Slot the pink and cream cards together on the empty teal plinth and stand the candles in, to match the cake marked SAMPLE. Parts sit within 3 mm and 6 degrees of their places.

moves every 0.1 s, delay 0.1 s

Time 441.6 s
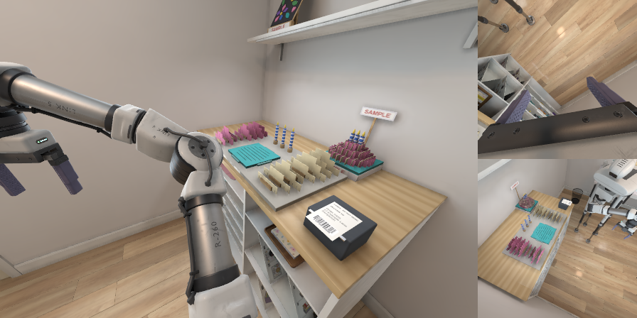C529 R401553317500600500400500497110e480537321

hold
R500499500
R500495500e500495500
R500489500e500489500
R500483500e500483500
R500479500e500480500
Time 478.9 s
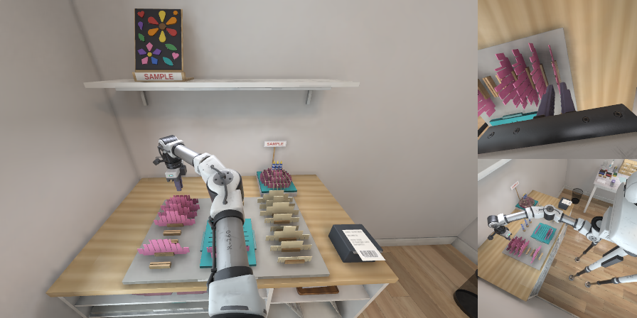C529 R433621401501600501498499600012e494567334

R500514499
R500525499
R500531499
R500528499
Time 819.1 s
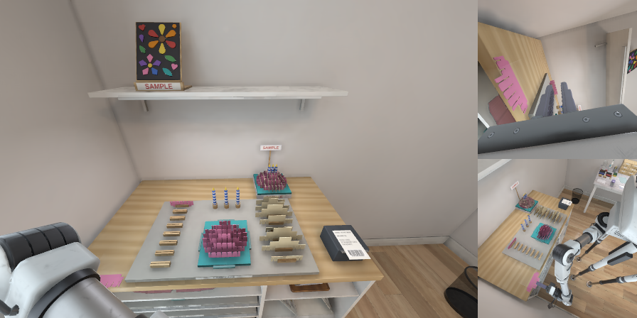C529 R380632309498499600501400499015e423560285

R499523497
R499527497
R498530498
R498530499e497527500
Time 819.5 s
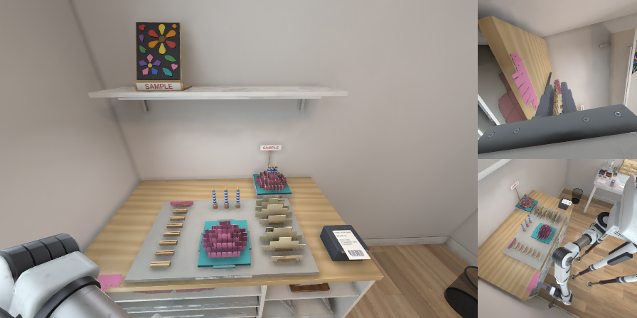C529 R380641308497500600501400500015e421568284

R499530500e499530503
R500530500e500529503
R500526501e500525500
R500520502e501518501
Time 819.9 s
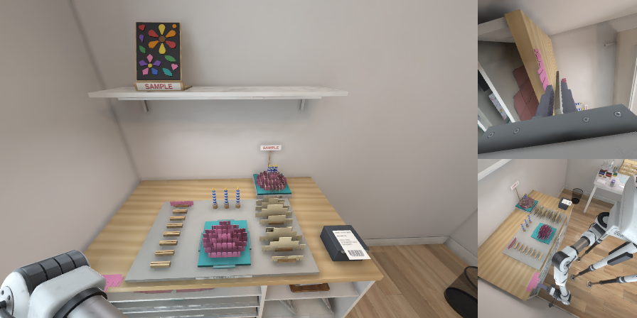C529 R379654307497500600501400500015e420580284

R500511504e502510503
R501504505
hold
R500500501
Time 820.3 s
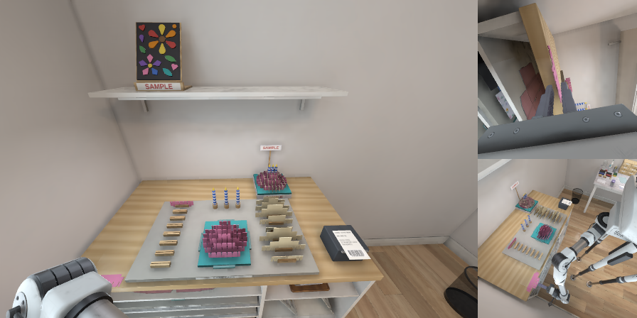C529 R379659309497500600501400500015e420586284

hold
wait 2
R500500502
R500500505
R500500507
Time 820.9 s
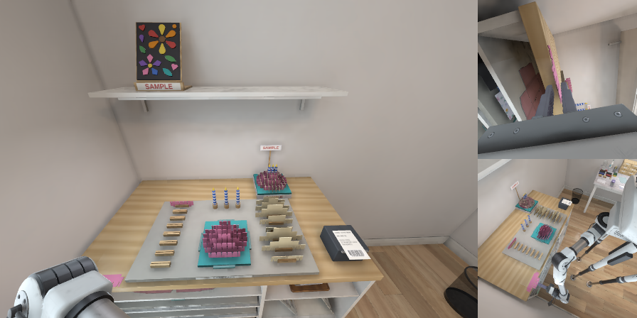C529 R379659310497500600500400500015e420585285

R500499506
R499499506
R499500506e503503506
R500500506
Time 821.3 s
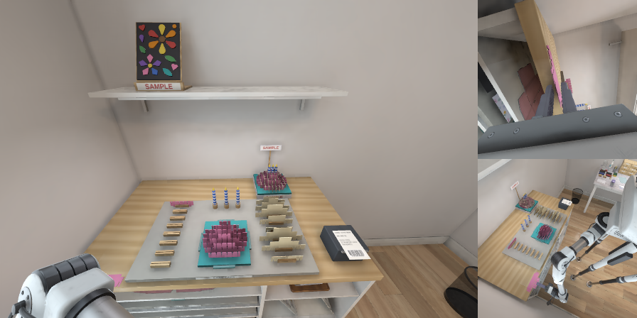C529 R379659312497500600500400500015e421585286

R501501506
hold
hold
hold
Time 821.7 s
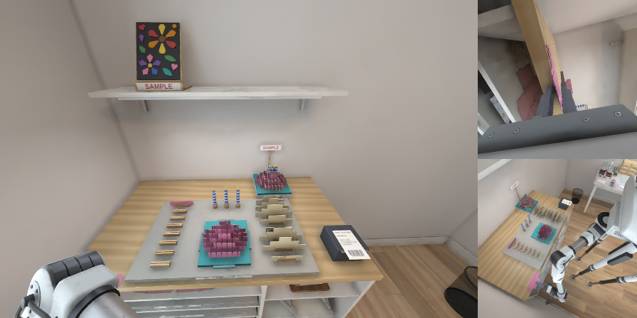C529 R379659314497500600501400500015e422585288

R500500500500500500484
hold
hold
hold
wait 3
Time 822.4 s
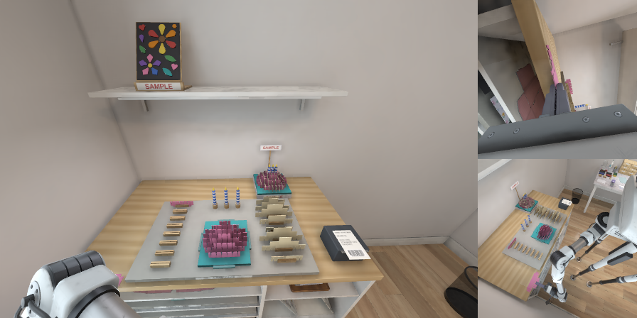C529 R379659314497500600501400500000e422585288

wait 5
R499496499
R499490498
R500481497499500500500
R501473496497500500500
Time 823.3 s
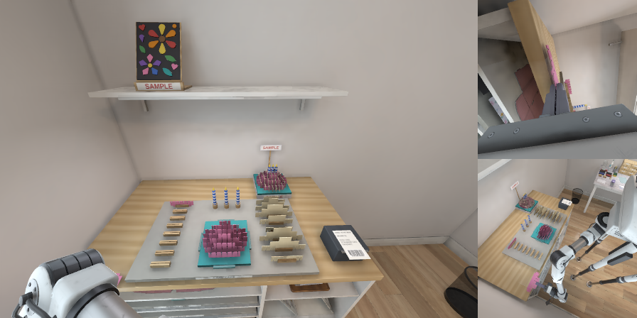C529 R379656314497500600501400500000e422584288

R504465496491500500500
R506460497484500499500
R509461500479501499500
R511465502478501499500
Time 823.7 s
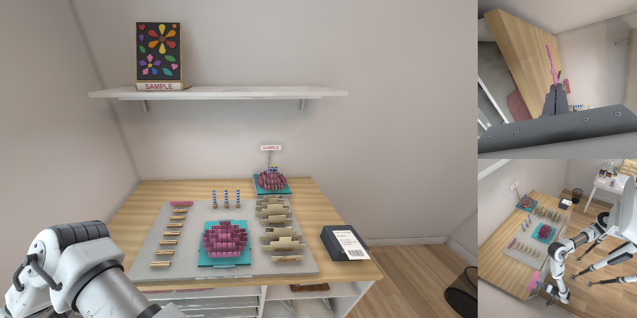C529 R381642312496516599500401516000e426568294

R513472505479500499500
R515477508480500499500e542469531
R516482512481501500500e546482535
R517486515482501500500e548493536
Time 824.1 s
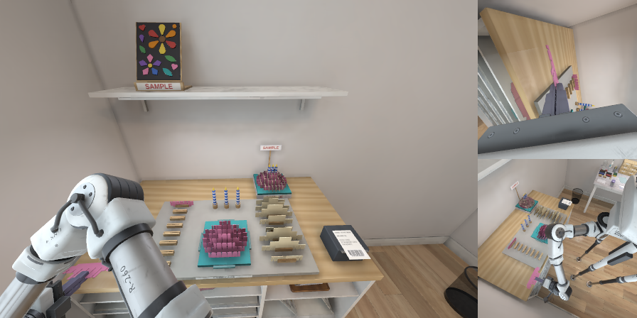C529 R387630315497545589499411545000e442550306

R518490519483500499500e550499535
R520492521483500499500e552505534
R521493524482500499500e555508531
R522494527482500499500e556508526
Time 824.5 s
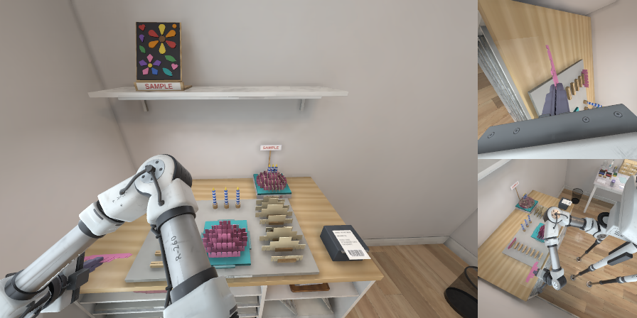C529 R395626323498566575498425566000e462549320

R523494530481500499500e558516524
R524493531480501499500e557518520
R525492533480501500500
R526491534480500500500
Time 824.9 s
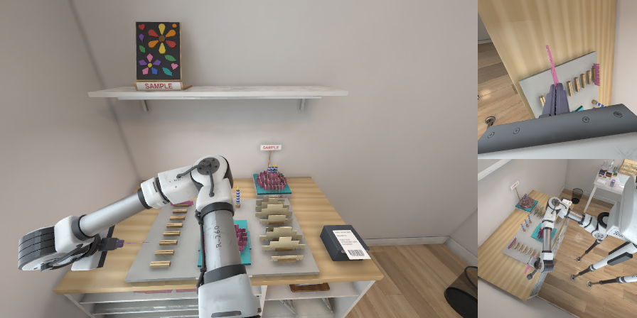C529 R405623335499585553498447585000e486554330

R528491535480500499500
R530491535480500499500
R532492534482500499500
R534492533484500499500
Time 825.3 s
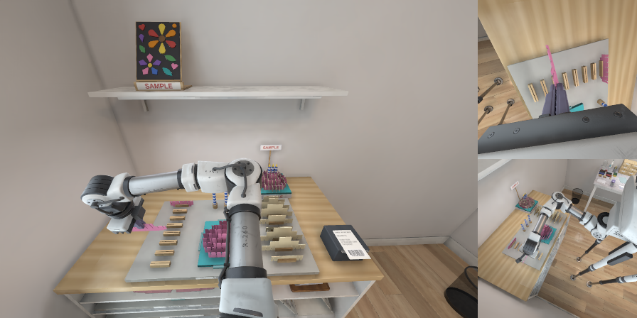C529 R417619349499596527498473596000e505558333

R537494530486500499500
R540496529488500499500e526503497
R542498526491500499500e528501495
R544499523493500500500
